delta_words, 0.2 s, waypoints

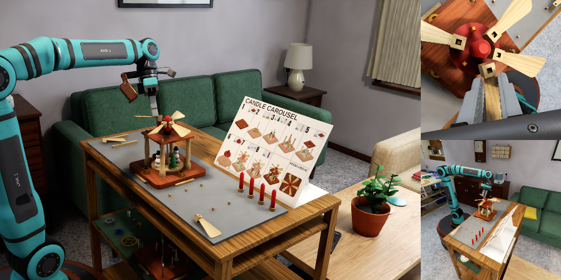R -181 434 1345, 20 92 -35, 16 -38 -91, 19. Base. Camera 675, 1 36 93, 100 -4 0

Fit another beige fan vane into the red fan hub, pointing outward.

R down 10 close 12 B500500500
